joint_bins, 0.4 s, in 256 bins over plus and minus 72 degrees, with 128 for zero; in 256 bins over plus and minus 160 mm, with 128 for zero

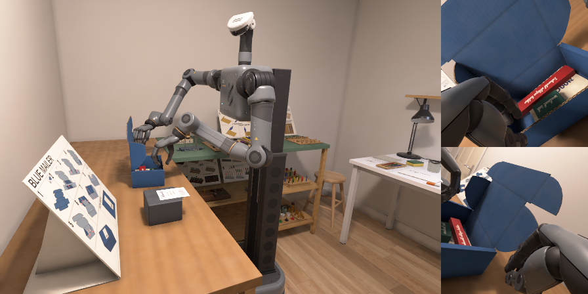R joints 68 83 -110 112 65 18 15, 541 -209 110, 21 38 -90, 63 65 42, 0, tips 17 40 123, 24 52 125, 6 50 124, -13 51 121. L joints -2 17 -47 122 -21 -81 48, 444 53 96, 7 0 -100, -100 0 -7, 22, tips 16 -27 123, 25 -66 125, 6 -66 124, -14 -66 121. Torso joints 752. Base. Camera 520 1146 452, -29 -92 -25, -95 29 4

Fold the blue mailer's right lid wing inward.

140 110 107 92 93 168 162 0 128 128 128 128 128 128 128 128 128 128 128 128 129 129 128 128 129 127 129 59 128 128 128 128 128 128 128 128 128 128 128 128 127 128 128 128
